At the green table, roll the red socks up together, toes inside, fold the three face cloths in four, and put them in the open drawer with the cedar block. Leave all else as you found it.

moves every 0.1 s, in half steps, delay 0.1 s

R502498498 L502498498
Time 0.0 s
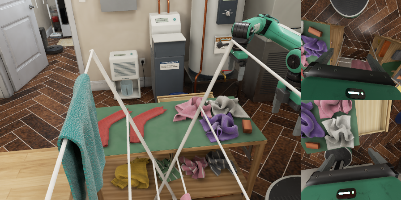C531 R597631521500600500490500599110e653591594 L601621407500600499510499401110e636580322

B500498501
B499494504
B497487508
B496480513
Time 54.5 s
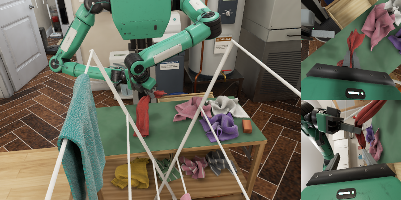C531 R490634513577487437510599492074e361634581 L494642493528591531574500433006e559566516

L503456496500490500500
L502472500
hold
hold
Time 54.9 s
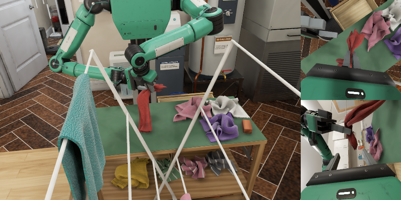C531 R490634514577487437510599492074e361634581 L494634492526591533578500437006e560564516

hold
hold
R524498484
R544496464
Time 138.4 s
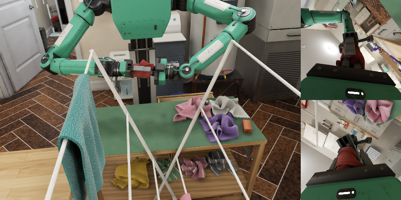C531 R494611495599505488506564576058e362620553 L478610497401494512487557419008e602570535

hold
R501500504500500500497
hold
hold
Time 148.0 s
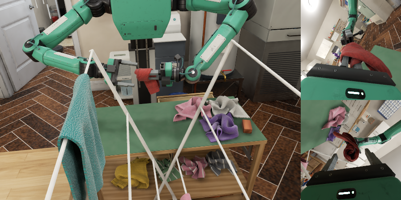C531 R475617495598517492517436575090e344598552 L483618493401508513512592536013e594552528

R471534494475490523500e493476493 L482536488497498477500
R471536494477488524500e496480491 L482538490497498477500
R469536492477488524500 L482536486497500477500
R469534490475490523500 L482538486497500477500
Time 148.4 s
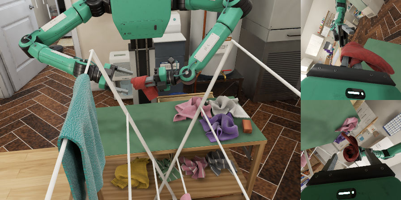C531 R468625493594533496520455587090e343593551 L479626490404525512527590534013e585548524

R469534490477490524500 L482536486497500477500
R469534492477490524500 L484536487497500477500
R469534492475490523500 L484536489497500477500
R469534490475490523500 L484536489497500477500
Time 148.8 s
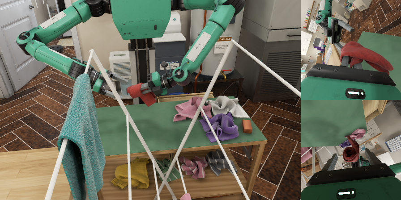C531 R461633490588548495519475595090e341589551 L475635486410541511543585532013e575545520

R469534490477490524500 L484536487497500477500
R470532488477490522500 L484536487499498477500
R471532490477490522500 L486534487498498479500
R484518497487494514500 L491520492497500485500
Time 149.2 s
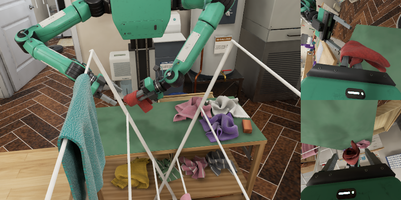C531 R454641487579561492514496599090e341587550 L471643483418556510557576531013e563542517

R498504502497498505500
hold
hold
hold
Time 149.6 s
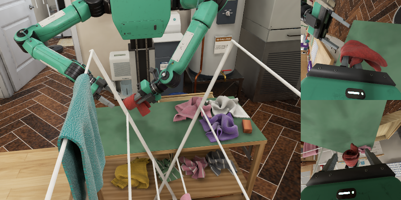C531 R453643487576564491512500599090e341587550 L471645482421560510560574530013e561541517

hold
hold
hold
hold
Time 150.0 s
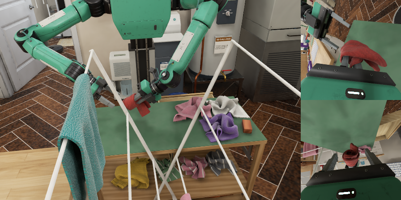C531 R453643487576564491512500599090e341587550 L470645482421560510560574530013e560541517

hold
hold
hold
hold
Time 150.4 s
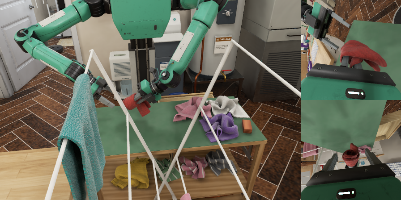C531 R453643487576564491512500599090e341587550 L470645482421560510560574530013e561541517

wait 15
L502500502
L502516502
L502532502
L502538502
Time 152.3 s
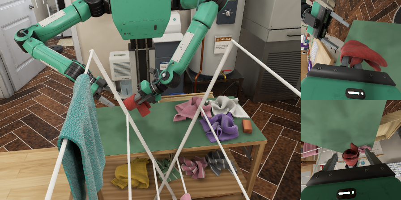C531 R453643487576564491512500599090e341587550 L470647482421560510560574530013e560544517

L503536505
L503526513
R502496502 L505518524
L506514530
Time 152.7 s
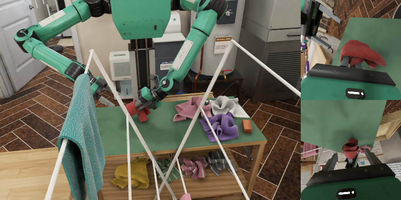C531 R453643487576564491512500599090e341587550 L471654483421560510560574530013e561549516

L506514530
L505516527
L505516527
L505514526
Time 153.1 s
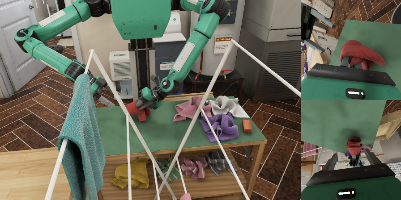C531 R453643487576564491512500599090e341587550 L471658489421560510560574530013e564552517

L505510524
L504510521
L504510519
L504512521
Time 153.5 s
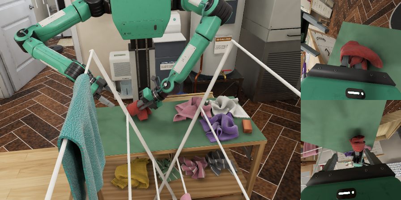C531 R453643487576564491512500599090e341587550 L472661494421560510560574530013e566555517

L504510521
hold
L503500505
hold
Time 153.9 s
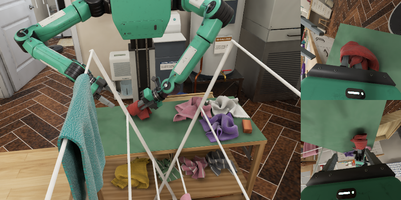C531 R453643487576564491512500599090e341587550 L472663497421560510560574530013e568556518

L502500502
R502498502498500500503
R510510512499500506500
R525528528501500513500
R534538535502500519500
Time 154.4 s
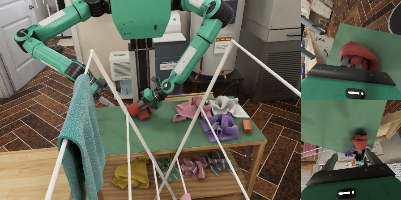C531 R454645488574566491512500599093e342587549 L472663497421560510560574530013e568557518

R535542540502500521500
R535540540502500521500
R535540540502500519503
R531536529501500515500e530516472
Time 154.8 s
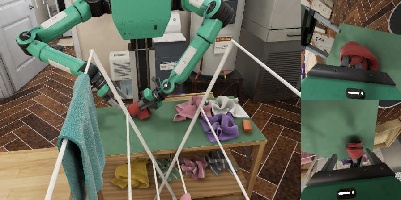C531 R461654496563577492512500599093e347590543 L472663497421560510560574530013e568556518

R526534513
R524530503
R525528499
R523528499
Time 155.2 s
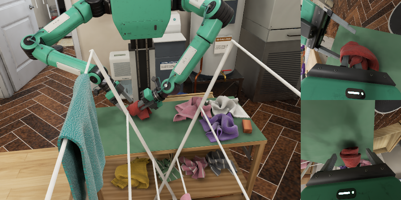C531 R467662498560580492513500599096e352594540 L472663497421560510560574530013e568556518

R525528499
R518520500500500500500
hold
hold
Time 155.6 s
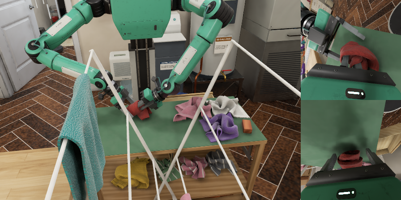C531 R471667498560580492513500599096e356598538 L472663497421560510560574530013e568556518

hold
hold
R502502500500500500495
R501504496
hold
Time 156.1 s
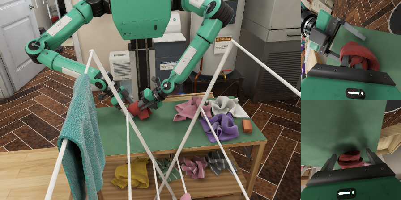C531 R471668498560580492513500599090e356598538 L472663497421560510560574530013e568557518

R502498500500500500495
R502498502
R502498502500500500495
hold
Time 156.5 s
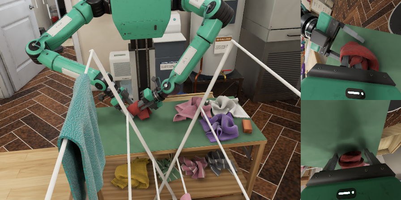C531 R471668497560580493512500599080e356598538 L472663497421560510560574530013e568557518

R502498502500500502495
hold
R502498502500500500495
hold
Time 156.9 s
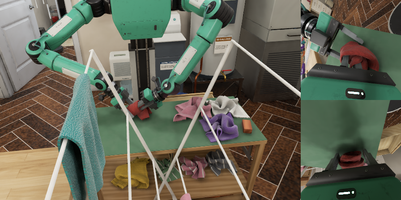C531 R471668497560580493512500599070e356598538 L472663497421560510560574530013e568557518

R500500502500500500495
hold
R502498502500500500495
hold
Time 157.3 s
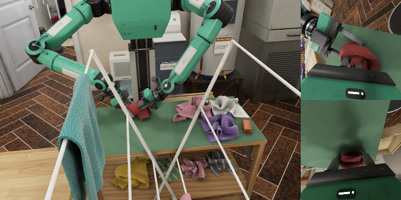C531 R471668497560580493512500599060e356598538 L472663497421560510560574530013e568557518

R502498502498500500495
hold
R502498502500500500495
hold
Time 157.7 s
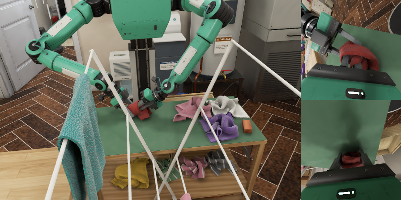C531 R471668497560580492512500599051e356598538 L472663497421560510560574530013e568557518

R502498502500500500495
hold
R502498502500500500495
hold
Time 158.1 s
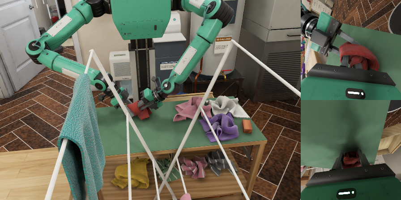C531 R471668497560580493512500599041e356598538 L472663497421560510560574530013e568557518

R502498502500500502495
hold
R502498502500500500495
hold
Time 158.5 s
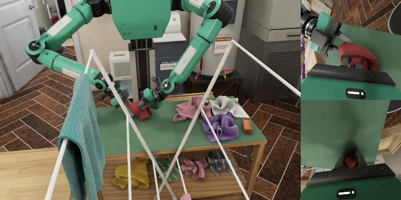C531 R471668497560580493513500599031e356598538 L472663497421560510560574530013e568556518

R502498502500500500495
hold
R502498502500500500495
hold
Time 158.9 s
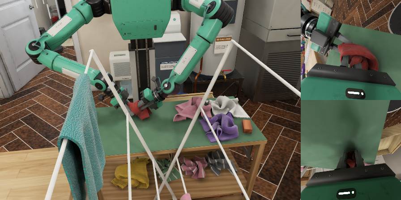C531 R471668497560580493513500599021e356598538 L472663497421560510560574530013e568556518

R502498502498500500495
hold
R502498502500500500495
hold
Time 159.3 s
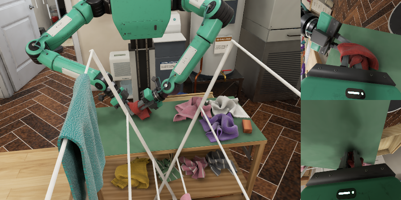C531 R471668497560580492513500599013e356598538 L472663497421560510560574530013e568556518

R504498501500500500496
hold
R502498502500500500497
hold
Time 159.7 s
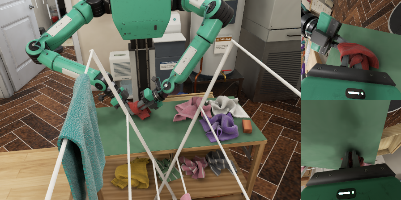C531 R471668497560580493513500599008e356598538 L473663497421560510560574530013e568556518

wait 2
L502498502
L506494501
L512490500
L514488501
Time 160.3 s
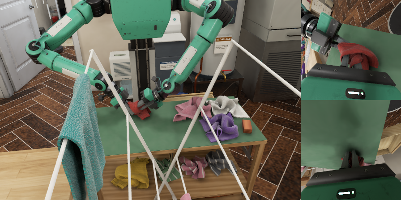C531 R471668497560580493513500599008e356598538 L473663497421560510560574530013e568555518

R502498502 L514488501
L515488499
L516486499
R502498502500500500497 L516486501
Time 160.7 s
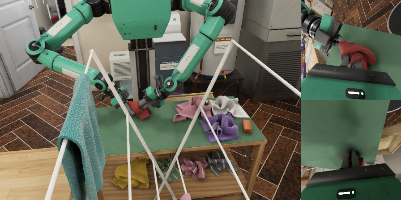C531 R471668497560580493513500599007e356598538 L476660496421560510560574530013e571553518

L514488501
hold
hold
L502498502
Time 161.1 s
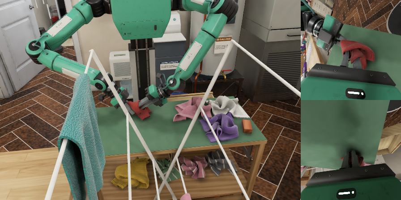C531 R471668497560580493513499599007e356598538 L478659496421560510560574530013e572551519

hold
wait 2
L508494502
L512490500
L514488501
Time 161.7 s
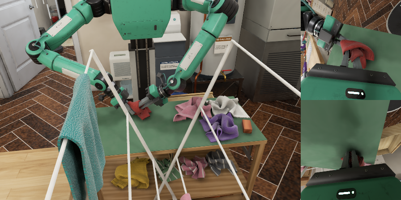C531 R471668497560580493513499599007e356598538 L480658496421560510560574530013e573550519

L514488501
L514488501
L516488501
L516488499
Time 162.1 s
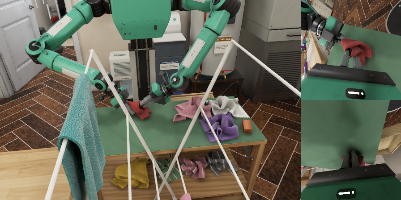C531 R471668497560580493513499599007e356598538 L483656496421560510560574530013e575548520

L515488499
hold
hold
hold
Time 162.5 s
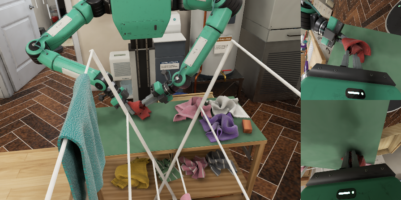C531 R471668497560580493513499599007e356598538 L484654495421560510560574530013e576547520

hold
L512490502
L522482501
L527480499
L527480499
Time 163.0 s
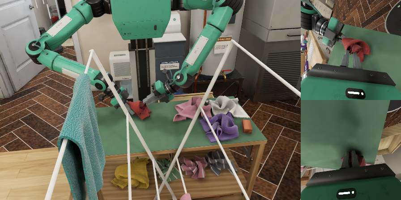C531 R471668497560580493513499599007e356598538 L487652495421560510560574530013e578544521

L525480499e519490508
L523480499e519494508
L515488499
L506496501
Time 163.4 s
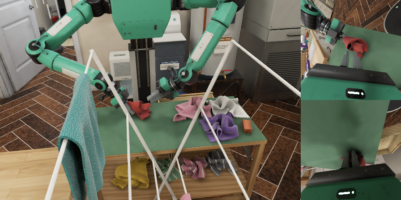C531 R471668497560580493513499599007e356598538 L492648494421560509560574530013e582541523

hold
hold
hold
hold
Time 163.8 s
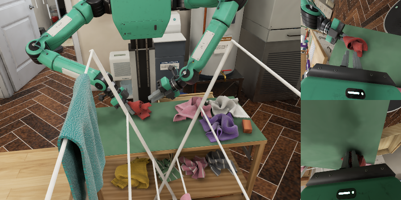C531 R471668497560580493513499599007e356598538 L492648494421560510560574530013e582541523

hold
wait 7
L504508509499498506508
L509520516496494511515
L513524517495494513500
